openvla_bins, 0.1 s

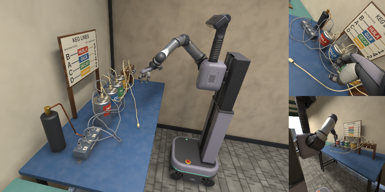R -2 -103 1126, -8 91 41, -100 -6 -7, 19, tips 12 24 104, 20 55 106, 5 55 105, -8 34 55. Base. Camera 726, 5 -87 -48

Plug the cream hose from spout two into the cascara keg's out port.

128 128 128 128 128 128 59 128 128 128 128 128 128 128 128 128 128 128 128 128 150 128
